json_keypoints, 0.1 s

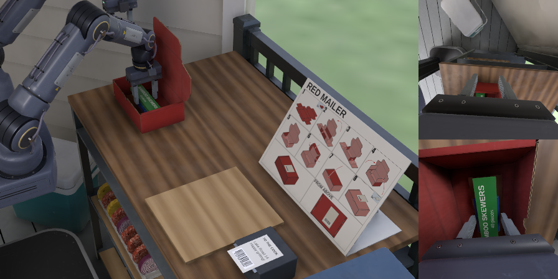R 525 14 909, 0 0 -100, -100 -2 0, 57. L 549 258 1054, 0 0 -100, 100 0 0, 48. Base. Camera -73 -1542 2043, 37 69 -62, 88 -47 1
{"right": {"points": [525.3, 14.3, 1028.9, 563.5, 14.8, 908.8, 486.5, 13.5, 909.0]}, "left": {"points": [549.0, 258.1, 1174.3, 583.1, 257.6, 1054.3, 514.7, 257.7, 1054.3]}, "base": [0.0, 0.0, 0.000]}

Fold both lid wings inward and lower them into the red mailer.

{"right": {"points": [524.7, 14.6, 1040.0, 562.9, 15.1, 920.0, 485.9, 13.8, 920.1]}, "left": {"points": [553.9, 252.5, 1178.9, 588.0, 252.1, 1058.8, 519.6, 252.2, 1058.9]}}
